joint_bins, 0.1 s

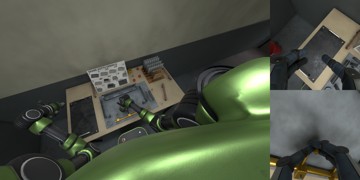R joints -26 -1 80 25 -84 77, 402 -52 47, 16 -21 -96, 56 -78 26, 0, tips 0 -10 144, 12 1 142, -12 12 146. L joints 33 1 126 36 -99 97, 481 415 356, 32 30 -90, 57 -82 -6, 30, tips 0 24 146, 12 -23 147, -12 -23 147. Torso joints 816. Base. Camera 93 -22 1003, 44 -19 -88, -39 -92 0

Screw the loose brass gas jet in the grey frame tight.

137 123 132 141 146 151 0 128 128 128 128 128 128 128 128 128 128 128 128 128 128 128 61 128 128 128 128 128 128 128 128 128 128 128 128 128
